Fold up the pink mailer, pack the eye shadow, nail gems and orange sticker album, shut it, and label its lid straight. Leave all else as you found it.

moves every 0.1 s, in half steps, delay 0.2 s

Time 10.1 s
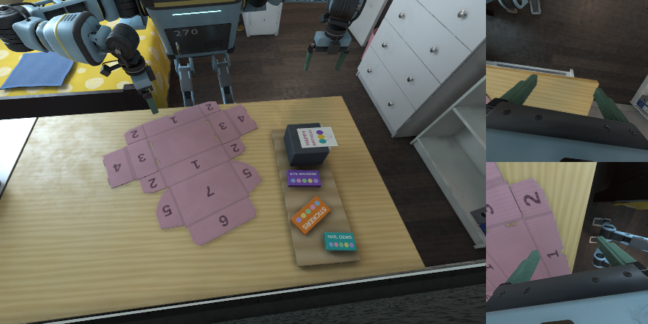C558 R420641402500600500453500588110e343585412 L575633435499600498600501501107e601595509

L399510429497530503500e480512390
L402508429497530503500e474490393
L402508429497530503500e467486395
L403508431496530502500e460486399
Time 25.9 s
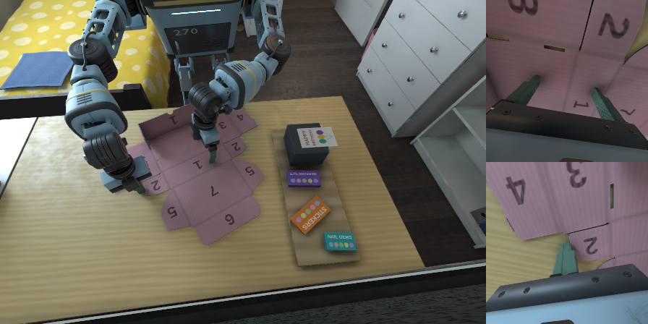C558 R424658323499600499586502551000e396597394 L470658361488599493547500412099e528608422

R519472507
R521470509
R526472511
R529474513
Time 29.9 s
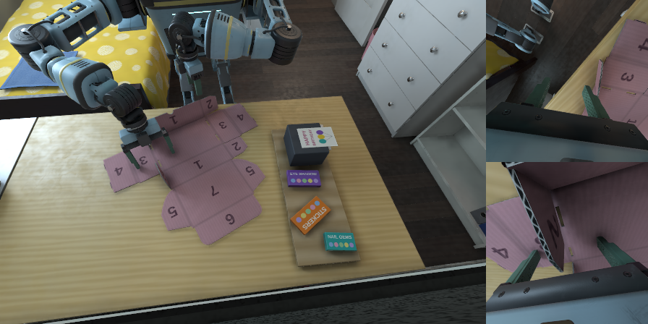C558 R429658351516595472586501552110e355594404 L457644421500600499552499414063e534598421

L501542499
hold
L500502497
hold
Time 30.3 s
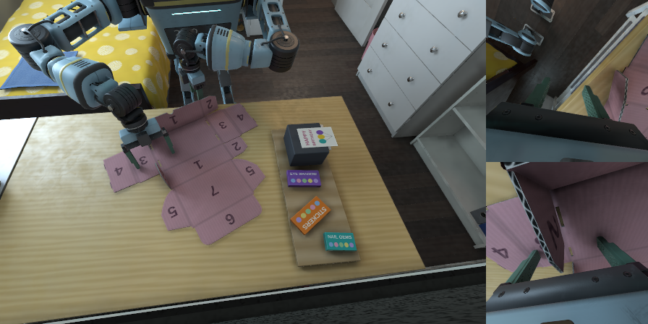C558 R429658351516595472586501552110e355594404 L457656424500600500552500414063e534606422

hold
hold
L501500496
L501500493
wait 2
L500502497
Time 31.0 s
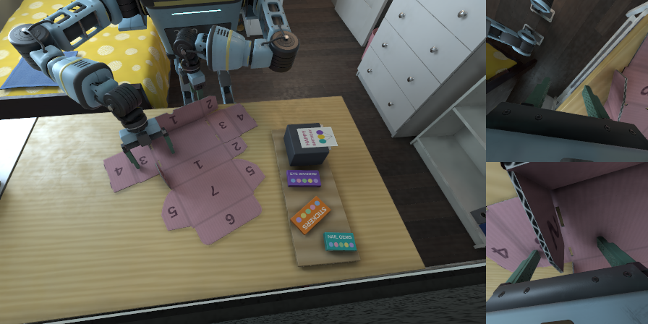C558 R429658351516595472586501552110e355594404 L457656423500600500552500414063e534606422

hold
L514502497500500500515
L538502495
L553502484
L554502466
L547502448
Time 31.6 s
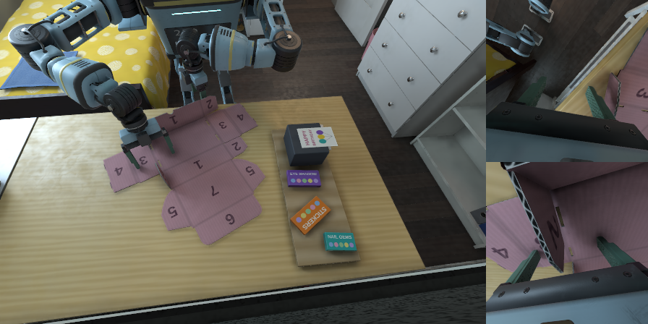C558 R429658351516595472586501552110e355594404 L462656423500600499552499414078e541606424

L536500438
L522500433
L506502432
L490502438
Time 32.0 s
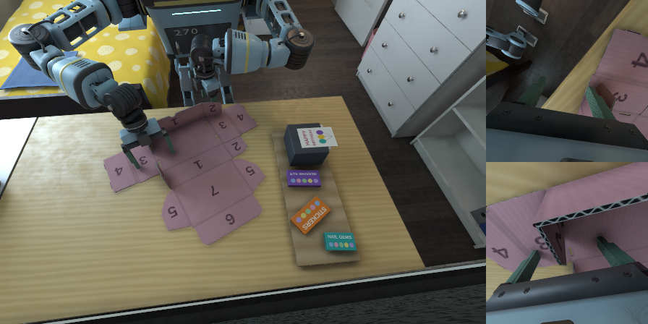C558 R429658351516595472586501552110e355594404 L471656412500600500551500414077e547605426

L476502444e466490487
L463502454e456490486
L455502460e446494485
L450500469e446496487
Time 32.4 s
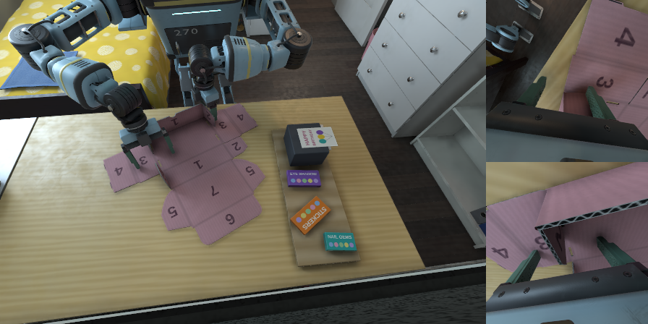C558 R429658351516595472586501552110e355594404 L468656400500600500552500414078e540603424

L447500478e444498489
L456502483501500501460e457498493
L474504484501500501460
L488502486500500500460
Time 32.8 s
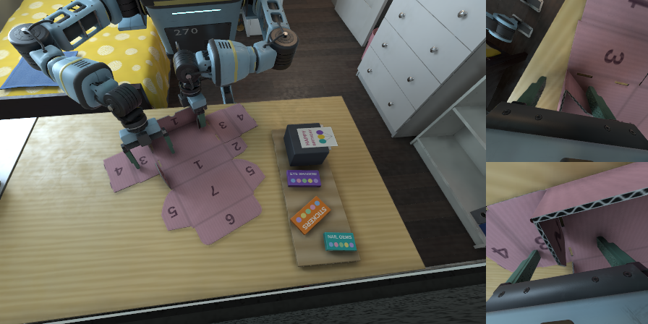C558 R429658351516595472586501552110e355594404 L458656394500600500552500414077e529603421

L495500490500500500460
L498502496500500500471
hold
hold
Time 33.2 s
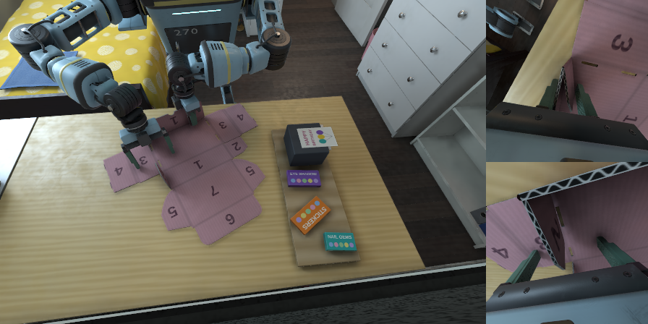C558 R429658351516595472586501552110e355594404 L455656392500600500552500414020e527603421

hold
hold
hold
L500502497500500500520
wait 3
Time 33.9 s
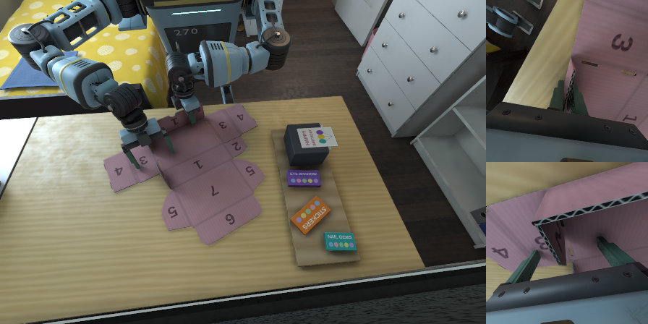C558 R429658351516595472586501552110e355594404 L455656392500600499552499415020e527603421

L504488498501500501521
L508464500
L516440501500500500505
L523426502500496500500
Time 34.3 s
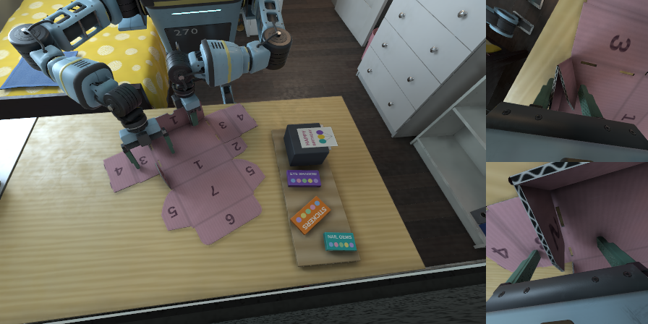C558 R429658351516595472586501552110e355594404 L456652393500600500552500415054e528601421

L535430500500486500486
L548448496501474499500
L558472491503460500475
L562490487501446501500e550492511
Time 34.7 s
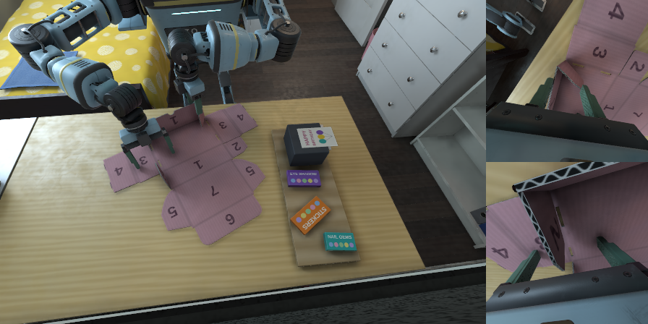C558 R430658351516595472586501552110e355594404 L463638393500600499561499420047e534594421

L566500485500440500486e554496515
L566504482500440500500e549502516
L566510480500438500495e547506517
L564516475501438499500e540508516
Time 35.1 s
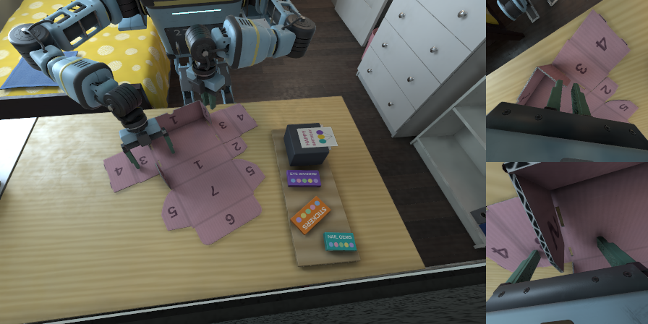C558 R430658351516595472586501552110e355594404 L476636391500600499585500448019e543593424

L561522473501438499495e537510516
L560528468500438500500e534512516
L558530464500438500500
L560530463500438500500
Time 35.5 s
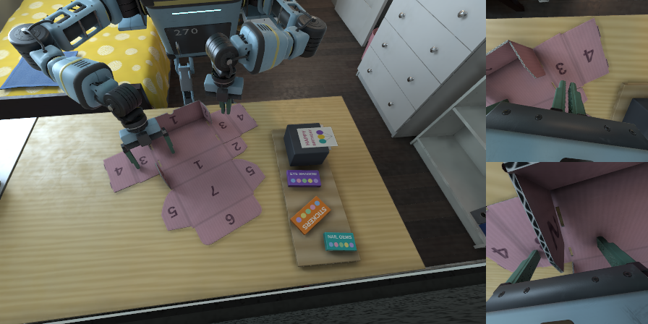C558 R430658351516595472586501552110e355594404 L491640385500600500600500498007e554596428

L558534464500442500493
L554538463500448500500
L543548466500458500500
L530558468500474500500
